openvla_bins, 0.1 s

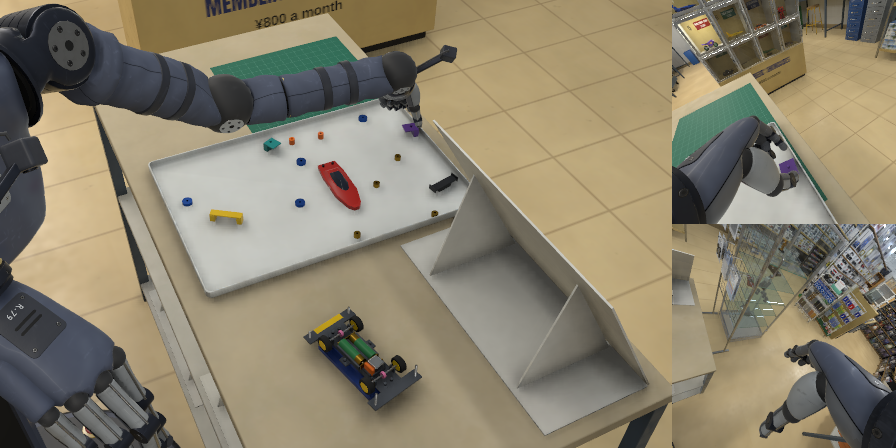R -190 149 623, 0 71 70, 90 30 -30, 96, tips 15 -12 123, 21 106 124, 4 106 125, -13 107 122, -28 104 102. L 156 -223 1594, 33 61 72, 26 68 -69, 21, tips 15 -21 125, 15 -72 126, 7 -43 74, -10 -40 66, -21 -39 59. Base. Camera 1010, 0 -71 -70

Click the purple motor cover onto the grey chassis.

128 128 128 128 128 128 255 128 128 128 128 128 128 128 128 128 128 128 128 128 128 128 128 130 130 128 128 128 56 128 127 128 128 128 128 128 128 128 128 128 128 128 128 128 128 128 128
